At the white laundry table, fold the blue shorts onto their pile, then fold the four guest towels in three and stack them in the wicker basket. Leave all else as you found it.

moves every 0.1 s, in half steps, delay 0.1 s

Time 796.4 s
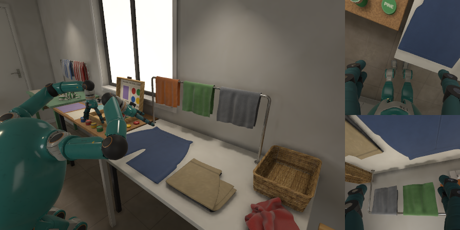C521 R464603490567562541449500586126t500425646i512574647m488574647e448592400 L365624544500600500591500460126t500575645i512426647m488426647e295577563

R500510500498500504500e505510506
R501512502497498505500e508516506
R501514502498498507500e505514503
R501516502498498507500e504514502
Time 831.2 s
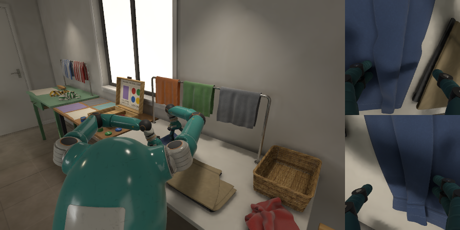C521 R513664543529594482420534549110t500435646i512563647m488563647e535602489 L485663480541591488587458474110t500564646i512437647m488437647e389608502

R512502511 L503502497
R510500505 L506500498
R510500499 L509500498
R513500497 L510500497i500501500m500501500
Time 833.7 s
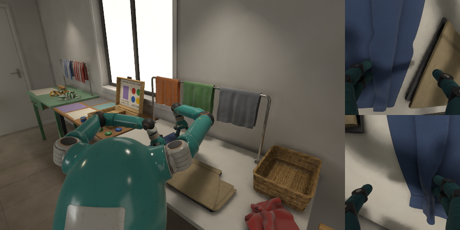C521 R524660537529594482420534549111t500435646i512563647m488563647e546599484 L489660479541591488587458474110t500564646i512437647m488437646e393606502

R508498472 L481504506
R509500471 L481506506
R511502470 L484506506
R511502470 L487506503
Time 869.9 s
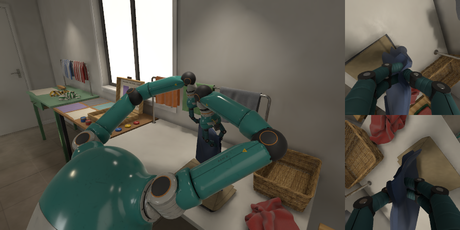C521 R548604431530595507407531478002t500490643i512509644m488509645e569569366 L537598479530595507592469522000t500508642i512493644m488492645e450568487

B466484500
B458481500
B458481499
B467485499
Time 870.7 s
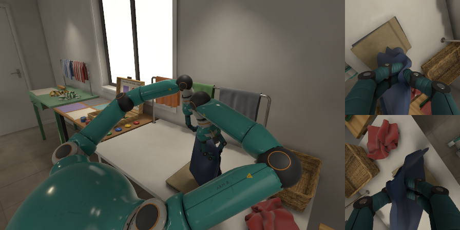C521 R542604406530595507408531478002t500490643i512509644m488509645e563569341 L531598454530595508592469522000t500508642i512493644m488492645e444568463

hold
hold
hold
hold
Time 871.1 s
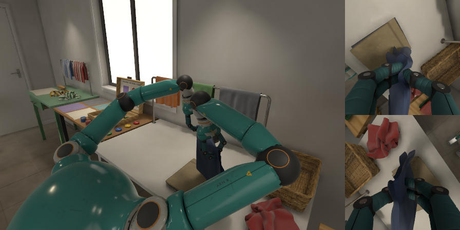C521 R542604407530595507407531478002t500490643i512509644m488509645e563569342 L531598456530595507592469522000t500508642i512493644m488492645e444568464

hold
hold
R524500534502494499500 L508500525502494499500
R547500570502488496500e494494529 L516500552502488496500
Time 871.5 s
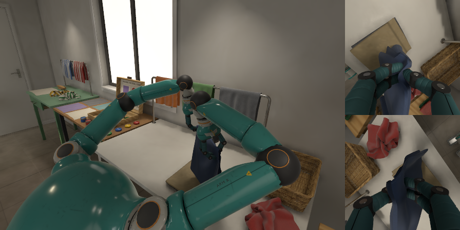C521 R542604407530595507407531478002t500490643i512509644m488509645e563569342 L531598456530595507592469522000t500508642i512493644m488492645e444568464

R555502582503486495500e490492535 L518502561503486495500
R552498579505484493500e493500535 L516500558505484493500
R551498572505484493500 L515498551505484493500
R549498569505484493500 L512498548503484495500
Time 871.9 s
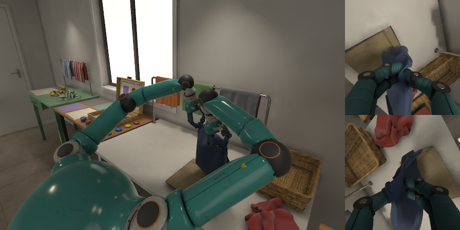C521 R553605424532594512411534470002t500490643i512509644m488509645e561569350 L535599468533594512589465531000t500508642i512493644m488492645e446569463

R545500567505484493500t500527484 L511500546503484495500
R541500563505484493500 L511500543505484493500
R537500558505484493500 L508498540505484493500
R536498554505482493500 L506500534503484495500
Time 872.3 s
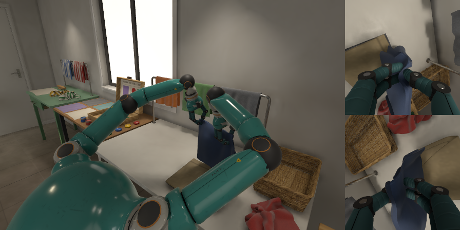C521 R563605439534592518417538460002t500490643i512509644m488509645e560571358 L538599478535592519583461540000t500508642i512493644m488492645e448570463

R532500549505482493500 L505500533503484495500
R529500543506484492500 L505500530505484493500
R525500539506484492500 L504500526505484493500
R522500534505482493500 L503498521505484493500
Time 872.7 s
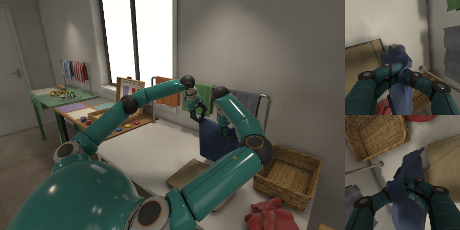C521 R571605450535590525424543451002t500490643i512509644m488509645e559573364 L539599486536590525575456549000t500508642i512493644m488492645e448571462

R518500530505482493500 L500500518503482495500
R517500525505484493500 L500500516503482495500
R513500518505484493500 L502500511505484493500
R510502515503482492500 L501500507505484493500
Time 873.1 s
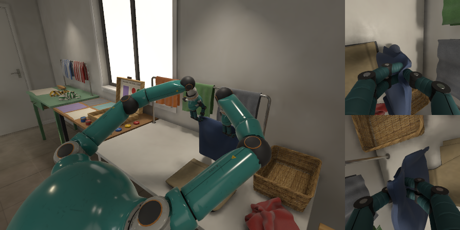C521 R575605457536588532433548443002t500490643i512509644m488509645e559575366 L539599490536588532566452557000t500508642i512493644m488492645e448571463

R507502508502482493500 L500502506503482495500
R503504503503486495500 L498504501505484496500
R496514495502492499500 L495514494502492499500
R490526488498496501500 L491526489498498501500
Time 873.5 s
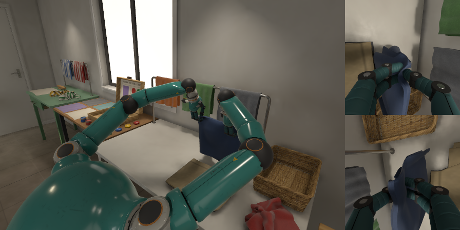C521 R577606459535585539443553437002t500490643i512509644m488509645e561577364 L540600492535585539557448564000t500508642i512493644m488492645e448571463

R484538485497498503500 L485538486497500503500
R483544480 L483544480497500503500
R482542479498500501500 L482544479
R482538479 L480540477
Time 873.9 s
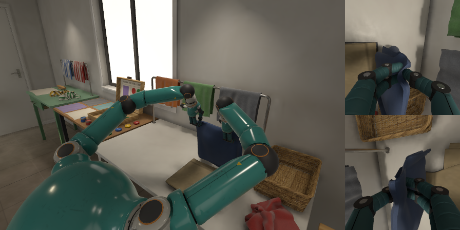C521 R573614456534586538444551435002t500490643i512509644m488509645e563579361 L537607488533586538557449565000t500508642i512493644m488492645e444572467

R482534479 L480538477
R482534479 L480538477
R482534479 L480538477
R482534479500500500500 L479536476
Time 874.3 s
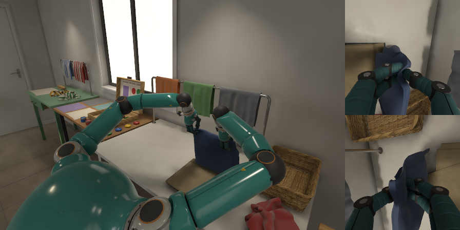C521 R569622451534586538444551435002t500490643i512509644m488509645e566582356 L532616483533586538557449565000t500508642i512493644m488492645e440574471

R482534479502500499500 L478538474500500500500
R480534477 L478538474502500499500
R480534477 L478538474e484502509
R482530479 L479534476
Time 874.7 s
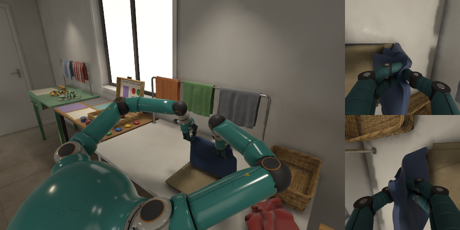C521 R565630446534586539444552435002t500490643i512509644m488509645e568585352 L527625478534586539556449565000t500508642i512493644m488492645e436576474

R488518486 L488520484
hold
L500500500
hold
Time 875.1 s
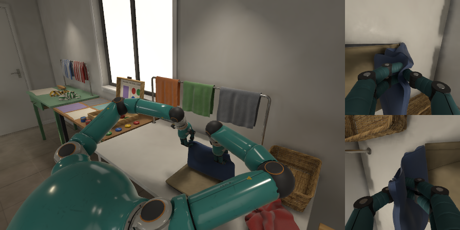C521 R563634443534586539444552435002t500490643i512509644m488509645e568586350 L525629474534586539556448565000t500508642i512493644m488492645e434576475

hold
hold
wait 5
Re507526502
Re510538505
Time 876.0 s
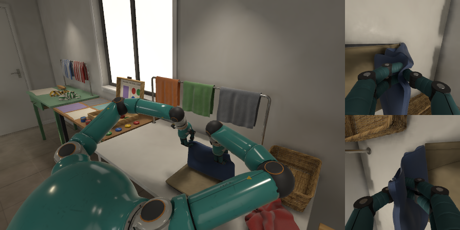C521 R563634444534586539444552435002t500490643i512509644m488509645e568586350 L525629474534586539556449565000t500508642i512493644m488492645e434576475

Re508538506 L500500500
Re507538508
Re508540509
R497502497e504536505 L497502497e500500500
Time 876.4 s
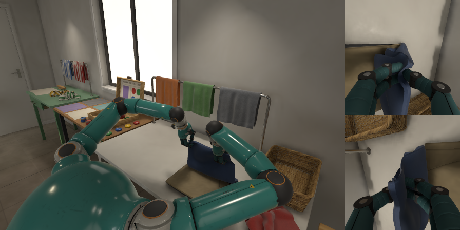C521 R563634444534586539444551435002t500490643i512509644m488509645e570595352 L525630474534586539556449565000t500508642i512493644m488492645e434577475

R492514488502500499500e505526493 L488516486e493500504
R485528479 L479532476500500497500
R480532477502502499500 L475536471
R479530476 L475536471
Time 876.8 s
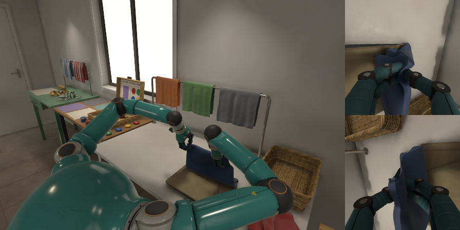C521 R560638440534585539444552435002t500490643i512509644m488509645e571601351 L521634471535585539556448564000t500508642i512493644m488492645e433577476

R479530476 L477536473
R479530476 L477534473
R480528477 L477532473503500500500
R480526477502498499500 L477530473
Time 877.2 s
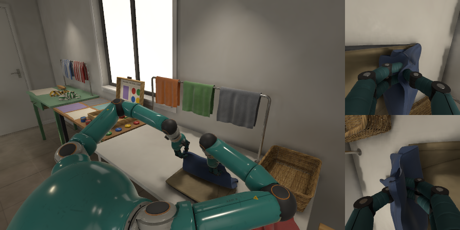C521 R556644435535585539444553436002t500490643i512509644m488509645e572603348 L516641465535585539556447564000t500508642i512493644m488492645e432579477

R480524477 L478530471500500500500
R479524476 L477528473
R480522477 L478528474500500500500
R480522477 L479524476e504502499
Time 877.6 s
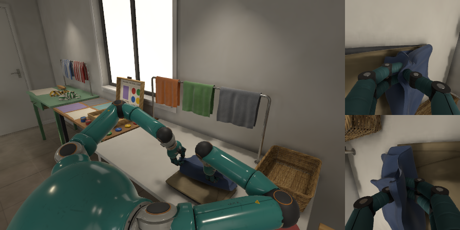C521 R551650430535584540445554436002t500490643i512509644m488509645e573605345 L511648459535584540555446564000t500508642i512493644m488492645e432581478

R482520479 L479524476e506502498
R482518479502500499500 L479522476502500499500e506506500
R482518479 L479522476e507506499
R480514480 L482518476
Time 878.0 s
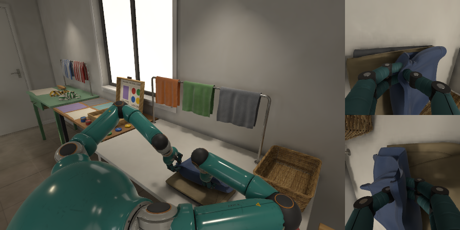C521 R547654425536584541445554436002t500490643i512509644m488509645e573607343 L506653454536584541555445563000t500508642i512493644m488492645e433582478

R480514480 L482518476
R483512480 L482514479
R483512480 L480514480
R482510479 L483514480
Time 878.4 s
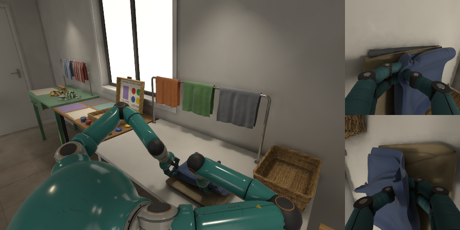C521 R543657421536584541445554436002t500490643i512509644m488509645e573608342 L502656449536584541555445563000t500508642i512493644m488492645e435584478

R483510480 L483512480
R482508482 L483510480
R480508483e500554503 L484510482
R487506485e495588504 L487508485
